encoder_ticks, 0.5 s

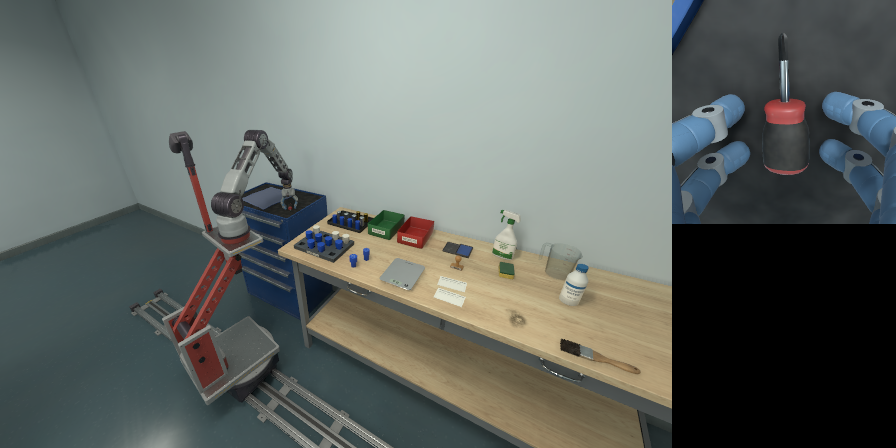R joints -22 45 101 0 34 -121, 705 213 83, 1 0 -100, -80 60 0, 51, tips 18 -34 147, 18 34 147, -18 34 147, -18 -34 146. Torso joints 572. Base. Camera -400 -1455 984, 60 64 -48, 71 -70 -5
1800,2562,3194,2046,2433,671,51,18,-34,147,18,34,147,-18,34,147,-18,-34,146,572,0,0,2048

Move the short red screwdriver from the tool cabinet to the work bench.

1800,2578,3192,2046,2419,671,52,18,-34,147,18,33,147,-18,33,147,-18,-33,146,572,0,0,2048
